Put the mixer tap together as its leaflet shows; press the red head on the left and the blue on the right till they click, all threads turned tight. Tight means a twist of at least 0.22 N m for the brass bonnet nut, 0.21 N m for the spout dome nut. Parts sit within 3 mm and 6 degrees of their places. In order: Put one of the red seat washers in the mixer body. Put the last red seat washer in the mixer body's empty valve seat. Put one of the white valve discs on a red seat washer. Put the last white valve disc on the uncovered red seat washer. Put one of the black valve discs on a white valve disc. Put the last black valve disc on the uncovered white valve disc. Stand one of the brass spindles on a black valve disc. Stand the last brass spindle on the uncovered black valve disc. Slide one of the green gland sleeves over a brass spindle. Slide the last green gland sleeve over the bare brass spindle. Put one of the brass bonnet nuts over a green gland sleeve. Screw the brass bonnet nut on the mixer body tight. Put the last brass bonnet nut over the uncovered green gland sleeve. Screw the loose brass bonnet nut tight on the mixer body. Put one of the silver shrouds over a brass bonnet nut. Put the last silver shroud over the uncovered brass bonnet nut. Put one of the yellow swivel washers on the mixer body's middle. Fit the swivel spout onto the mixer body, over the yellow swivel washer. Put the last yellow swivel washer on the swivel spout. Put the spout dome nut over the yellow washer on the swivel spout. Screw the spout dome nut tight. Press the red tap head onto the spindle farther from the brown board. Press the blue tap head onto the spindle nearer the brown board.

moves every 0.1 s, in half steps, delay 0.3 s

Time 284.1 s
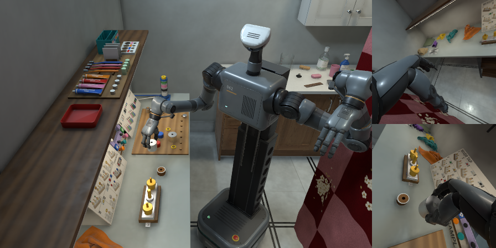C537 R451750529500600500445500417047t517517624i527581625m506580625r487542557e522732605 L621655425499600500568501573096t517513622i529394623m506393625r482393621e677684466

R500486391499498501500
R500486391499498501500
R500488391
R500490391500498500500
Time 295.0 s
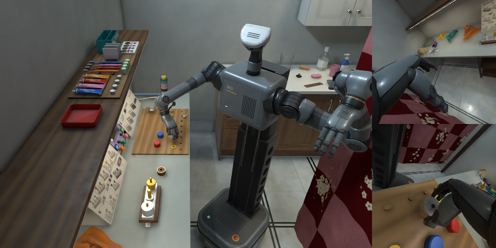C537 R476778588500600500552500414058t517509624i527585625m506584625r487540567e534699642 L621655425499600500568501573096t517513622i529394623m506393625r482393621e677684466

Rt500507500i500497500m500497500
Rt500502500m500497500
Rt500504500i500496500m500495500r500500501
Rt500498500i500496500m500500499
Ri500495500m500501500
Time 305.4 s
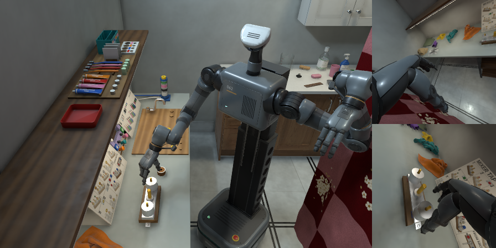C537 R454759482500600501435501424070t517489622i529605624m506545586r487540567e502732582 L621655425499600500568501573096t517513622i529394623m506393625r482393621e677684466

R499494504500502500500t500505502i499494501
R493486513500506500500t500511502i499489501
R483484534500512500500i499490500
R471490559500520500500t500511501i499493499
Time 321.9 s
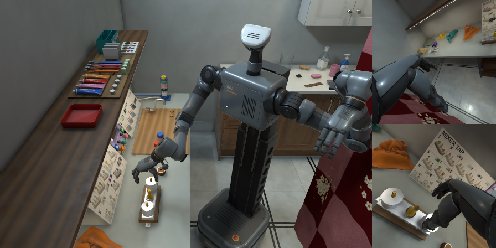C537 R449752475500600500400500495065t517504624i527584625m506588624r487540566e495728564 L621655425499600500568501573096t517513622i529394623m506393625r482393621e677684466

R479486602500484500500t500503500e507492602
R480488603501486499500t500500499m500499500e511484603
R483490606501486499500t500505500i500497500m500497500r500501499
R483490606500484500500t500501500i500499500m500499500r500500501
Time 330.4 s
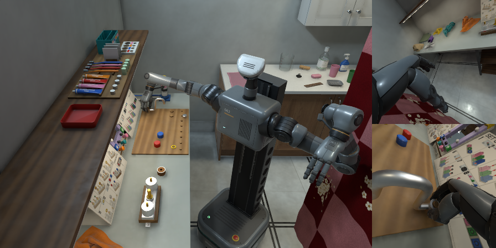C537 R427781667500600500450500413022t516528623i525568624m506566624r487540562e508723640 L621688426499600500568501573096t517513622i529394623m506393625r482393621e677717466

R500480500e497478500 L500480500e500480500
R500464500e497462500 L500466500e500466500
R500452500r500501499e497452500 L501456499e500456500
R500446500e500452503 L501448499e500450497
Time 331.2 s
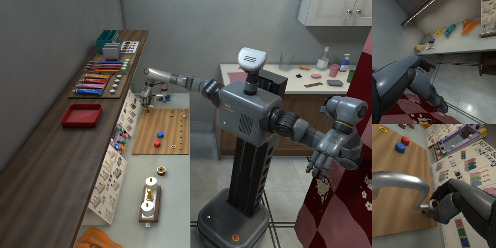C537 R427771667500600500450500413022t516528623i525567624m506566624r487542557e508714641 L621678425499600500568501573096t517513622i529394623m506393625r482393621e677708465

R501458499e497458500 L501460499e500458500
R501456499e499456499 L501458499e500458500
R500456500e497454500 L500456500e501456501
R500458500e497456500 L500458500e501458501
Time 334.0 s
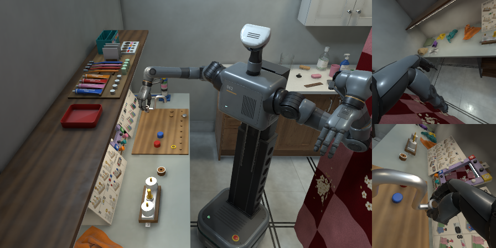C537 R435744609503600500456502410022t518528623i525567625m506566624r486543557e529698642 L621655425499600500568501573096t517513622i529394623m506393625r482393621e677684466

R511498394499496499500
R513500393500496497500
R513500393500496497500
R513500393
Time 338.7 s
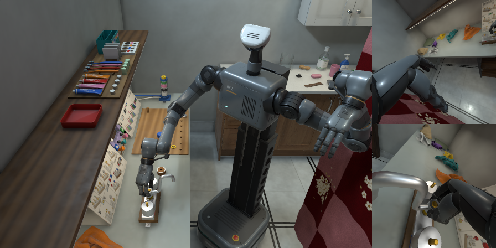C537 R454767464508600496466499406022t517528623i525567625m506566624r486543557e485722574 L621655425499600500568501573096t517513622i529394623m506393625r482393621e677684466

hold
Rt504521493i499487496m500490496
Rt501500500i500499500m500499500
Rt500499500i500501500m500501500
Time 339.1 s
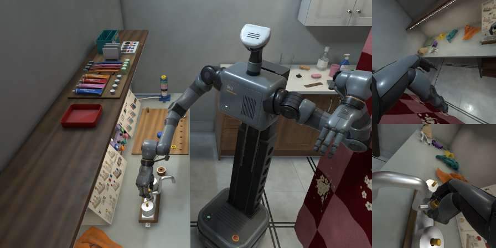C537 R454768463508600496466499406022t517528623i525567625m506566624r486543557e485722574 L621655425499600500568501573096t517513622i529394623m506393625r482393621e677684466

Rt499499500i500502500m500502500
Rt500499500i500502500m500502500
Ri500502500m500503500
Rt500492500i501508500m500509500r500499504
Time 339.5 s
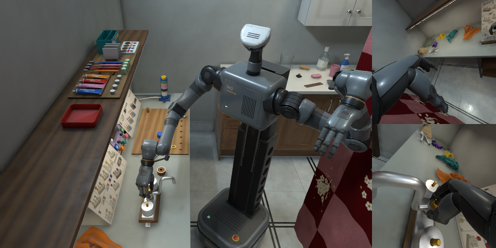C537 R454768463508600496465499406027t517525623i526569625m506567624r486543557e485722574 L621655425499600500568501573096t517513622i529394623m506393625r482393621e677684466

Rt500491500m500509500r500498506
Rt500493500i500505500m500506500r500498507
Rr500499505
Rr500499504
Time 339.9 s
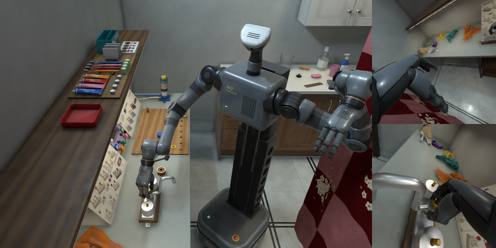C537 R454768463508600496465499406032t517523623i526572625m506572624r486543558e485722574 L621655425499600500568501573096t517513622i529394623m506393625r482393621e677684466

hold
hold
Rt500501500
hold
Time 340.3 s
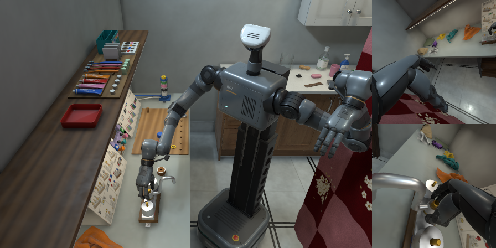C537 R454768463508600496465499406045t517516623i526577625m506577624r487540566e485722574 L621655425499600500568501573096t517513622i529394623m506393625r482393621e677684466

hold
R500488500
R500470500
R500458500
R501454501
R501466501
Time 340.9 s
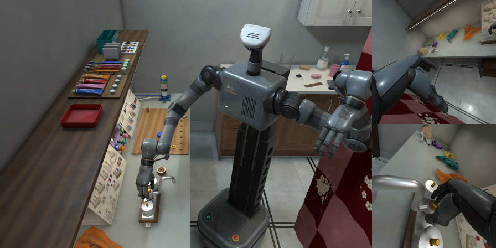C537 R454765463508600496465499406044t517517623i526577625m506577624r487540566e484721574 L621655425499600500568501573096t517513622i529394623m506393625r482393621e677684466

R500484500
hold
hold
hold
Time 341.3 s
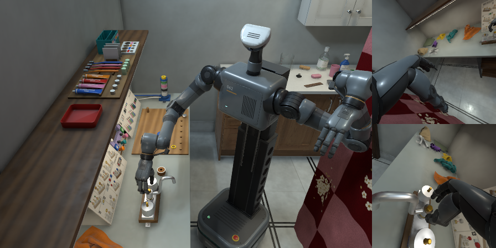C537 R454758464508600496465499406044t517517623i526577625m506578624r487540566e483720574 L621655425499600500568501573096t517513622i529394623m506393625r482393621e677684466

Rt500499500i500501500m500499500
Rt500493501i501508501m500491497
Rt500483501i502518501m500475480
Rt500475499i502524499m500469461
Rt500478498i502519498m500479462
Rt500486498m500491475
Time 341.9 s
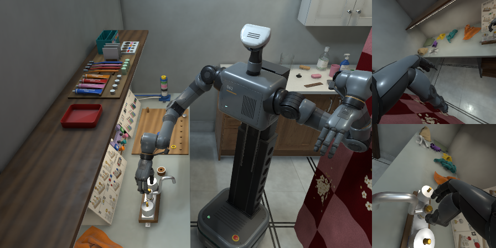C537 R454758464508600496465499406047t517513624i527582626m506572622r487540566e483720574 L621655425499600500568501573096t517513622i529394623m506393625r482393621e677684466

Rm500499488
Rm500499493
hold
hold
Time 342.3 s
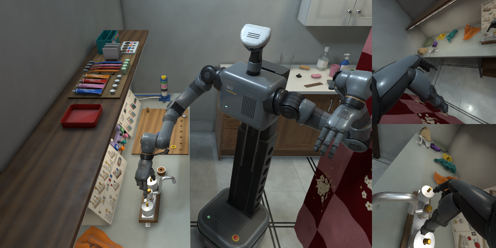C537 R454758463508600496465499406069t517488622i529604624m506544580r487540566e483720574 L621655425499600500568501573096t517513622i529394623m506393625r482393621e677684466

hold
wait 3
R501486507500498500500t500511502i499495501
R504474516500496500500t500516501i499489501
R509472541501490501500t500516497i499490500
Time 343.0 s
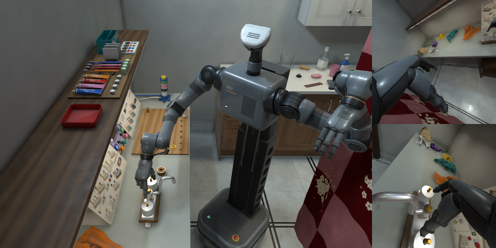C537 R454758463508600496465499406070t517487622i529604624m506544575r487540566e483720574 L621655425499600500568501573096t517513622i529394623m506393625r482393621e677684466

R516480568501484501500t500511493i499492499
R519490588500480503500t500511486i499493493
R524502599499478501500t500511487i499489487
R524512602500476500500t500509491i499489485
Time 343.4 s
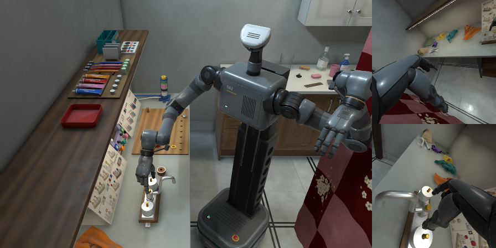C537 R455753470507600497471499404046t517504622i528592626m506544575r487540566e482718582 L621655425499600500568500573096t517513622i529394623m506393625r482393621e677684466

R524518602501476501500t500503497i499491490
R524522599501476501500t500502499i500497496
R524524599501476501500i500501500
R523526601501476501500t501505499i500498499m500500499
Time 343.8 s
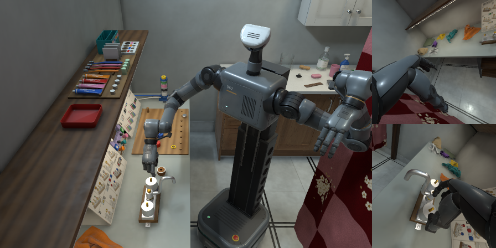C537 R460754491506600497487498401027t517517608i527578611m506544575r487540566e485714604 L621655426499600500568501573096t517513622i529394623m506393625r482393621e677684466

R523528601501478501500t500501500m500501500
R524530599500478503500t500504499i499494498m500500499r500500499
R523532598501478501500t500498500i500499500m500500501r500500501e542456563
R523532598501476501500
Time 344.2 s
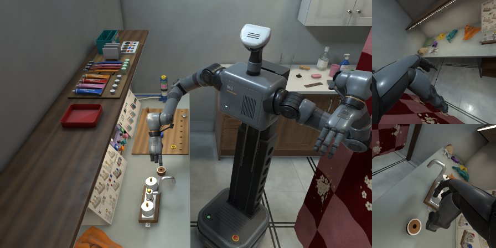C537 R464759510505600498502498400025t517519607i527576610m506544575r487540566e490707618 L621655425499600500568501573096t517513622i529394623m506393625r482393621e677684466

R521532596501476501500i500502501r500500501
R521534596501478501500
R523536595501478501500
R523536595501478504500
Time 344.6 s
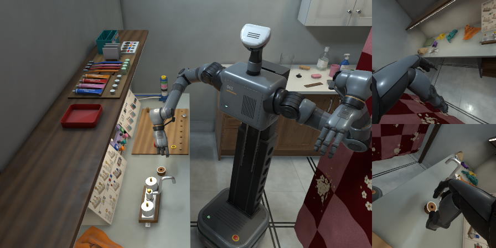C537 R470766534503600499521498402023t517519607i526573609m506544575r487540567e500694635 L621655425499600500568501573096t517513622i529394623m506393625r482393621e677684466

R521536594501478504500
R519534582501480501500
R515530567501484501500
R509522547501488501500
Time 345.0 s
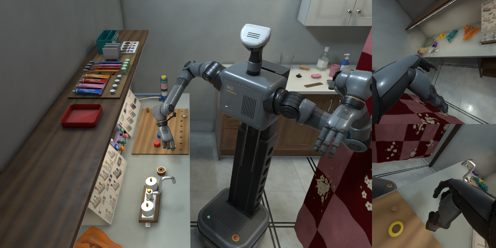C537 R474774555501600499537499407024t517518607i526574609m506544575r487540567e510688642 L621655425499600500568501573096t517513622i529394623m506393625r482393621e677684466

R508516528
R504508513501496499500
hold
hold
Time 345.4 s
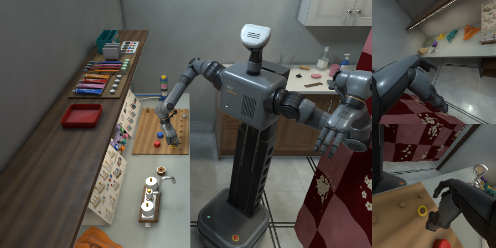C537 R477779568500600499547500412024t517518607i526574609m506544575r487540567e514686644 L621655425499600500568501573096t517513622i529394623m506393625r482393621e677684466

hold
hold
hold
hold
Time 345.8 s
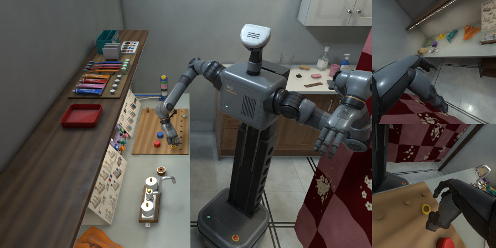C537 R477780569500600500548500412024t517518607i526574609m506544575r487540567e514686644 L621655425499600500568501573096t517513622i529394623m506393625r482393621e677684466

R500508500
R499516501
R499524501
R499528501
R500528500
R500524500
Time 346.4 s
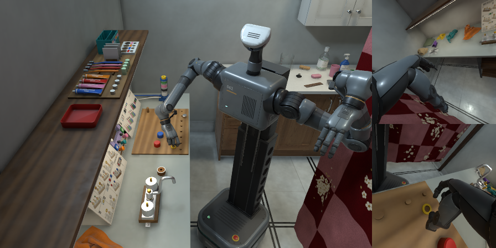C537 R477782569500600500548500412024t517518607i526574609m506544575r487540567e513688643 L621655425499600500568501573096t517513622i529394623m506393625r482393621e677684466

R500518500
R500512500
R500506500
R500502500
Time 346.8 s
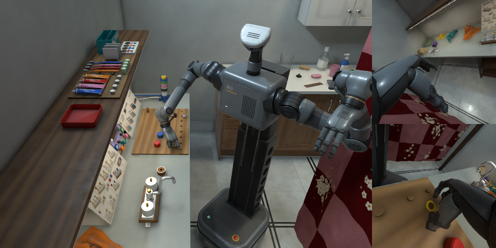C537 R477788569501600500548500412024t517518607i526574609m506544575r487540567e513691642 L621655425499600500568501573096t517513622i529394623m506393625r482393621e677684466

hold
hold
hold
R500502500
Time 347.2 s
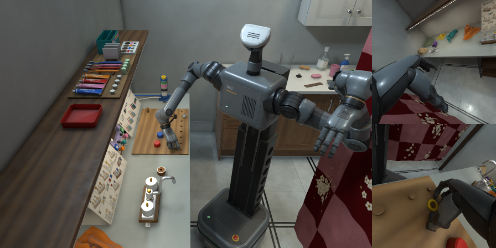C537 R477789569500600500548500412024t517518607i526574609m506544575r487540567e513692642 L621655425499600500568501573096t517513622i529394623m506393625r482393621e677684466

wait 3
R500502500
R500504500
hold
hold
Ri500501501
Rt500500501
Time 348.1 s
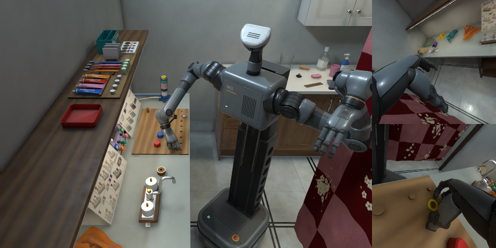C537 R477789569500600500548500412023t517518607i526574609m506544575r487540567e513692641 L621655425499600500568501573096t517513622i529394623m506393625r482393621e677684466

Rt500502501i500498501
Rt500505500i500496500
Rt500505500i500495500
Ri500495500
Ri500495500
Rt500502500i500496500
Rt500498500i500500501
Rt500501500i500499500m500500498r500500499
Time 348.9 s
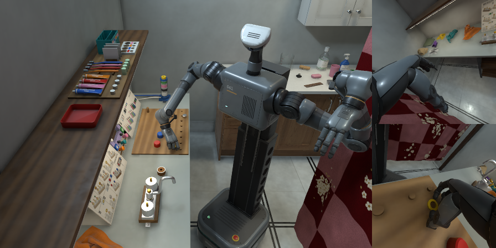C537 R477789569500600500548500412017t518523607i526568609m506544575r487540567e513692641 L621655425499600500568501573096t517513622i529394623m506393625r482393621e677684466

Rt500502500i500498499m500500497r500500497
hold
Rt500504499i500496499m500500497r500500497
Rm500500497r500500497
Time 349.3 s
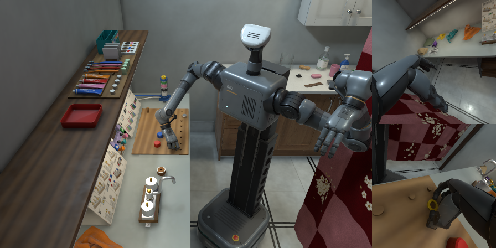C537 R477789569500600500548500412015t517523607i526567609m506544574r487540566e513692641 L621655425499600500568501573096t517513622i529394623m506393625r482393621e677684466

Rm500500497r500500497
R500500500
R501492501i500495499m500500497r500501498
R500482500
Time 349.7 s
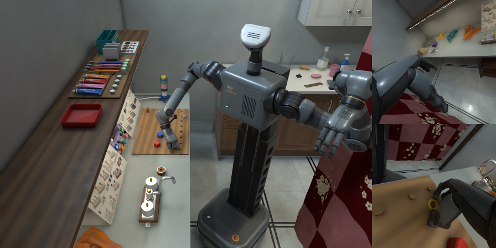C537 R477789569500600500548500412014t517525607i526567609m506544570r487540562e513692641 L621655425499600500568501573096t517513622i529394623m506393625r482393621e677684466

R497466491500502500500
R495450477500504500500t501504499i500494498m500500498r500501498
R491444456500508500500
R484442435500512500500m500500497r500501498
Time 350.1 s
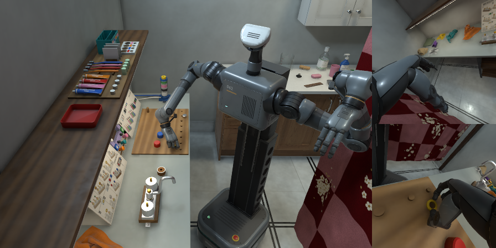C537 R477785568500600500547500412013t517525607i526566609m506544567r487541560e513690642 L621655425499600500568501573096t517513622i529394623m506393625r482393621e677684466

R478446418500516500500
R476450409500516500500
R474456405500518500500
R476460403500518500500m500501499r500501499
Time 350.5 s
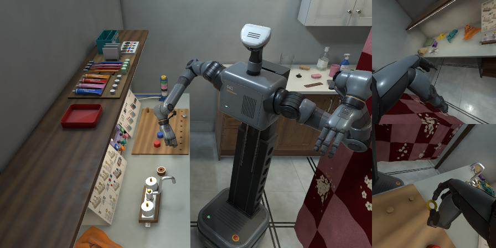C537 R474773555500600500539500408013t517525608i526566609m506544564r487542558e509689641 L621655425499600500568501573096t517513622i529394623m506393625r482393621e677684466

R476462403497518500500
R476464401497518500500
R474468399499520501500
R474472399500520500500
